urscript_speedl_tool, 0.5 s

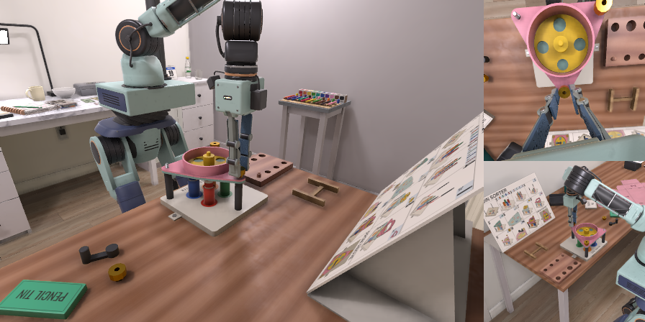R -1 242 530, 0 100 0, 50 0 87, 26. Base. Camera 1153, 1 40 91, 100 -2 0

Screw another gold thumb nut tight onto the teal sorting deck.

speedl(in_tool([-0.003, 0.003, 0.000, -0.02, 0.00, -0.14]), a=5)
rq_move(217)
set_base([0.000, 0.000, 0.000])
